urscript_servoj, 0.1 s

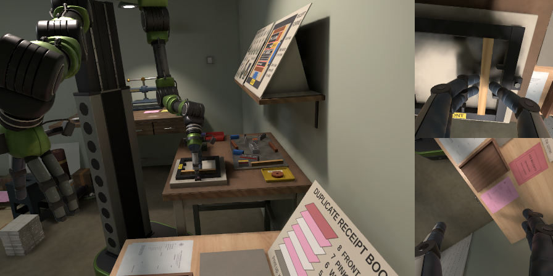R joints 42 64 23 -28 -116 -47, 530 -683 252, 0 0 -100, 100 0 0, 126, tips 0 -75 146, 12 74 147, -12 74 147. L joints -35 3 89 19 -57 149, 447 -67 47, -1 2 -100, 49 -87 -2, 15, tips 0 17 145, 12 -15 146, -12 -15 146. Torso joints 728. Base. Camera 1012 -891 473, -50 82 -29, 86 50 -7
servoj([0.7260, 1.1123, 0.3961, -0.4930, -2.0175, -0.8248]) # right
rq_move(0) # right
set_thumb([0.000, -0.075, 0.146]) # right
set_index([0.012, 0.074, 0.147]) # right
set_middle([-0.012, 0.074, 0.147]) # right
servoj([-0.6037, 0.0561, 1.5528, 0.3296, -1.0027, 2.5972]) # left
rq_move(224) # left
set_thumb([0.000, 0.017, 0.145]) # left
set_index([0.012, -0.015, 0.146]) # left
set_middle([-0.012, -0.015, 0.146]) # left
set_torso([0.728])
set_base([0.000, 0.000, 0.0000])

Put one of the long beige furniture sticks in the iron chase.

servoj([0.7262, 1.1072, 0.4074, -0.4944, -2.0225, -0.8280]) # right
servoj([-0.5412, -0.0380, 1.6178, 0.5286, -0.8555, 2.4308]) # left
rq_move(221) # left
set_thumb([0.000, 0.018, 0.145]) # left
set_index([0.012, -0.016, 0.146]) # left
set_middle([-0.012, -0.017, 0.146]) # left
set_base([0.000, 0.000, -0.0005])
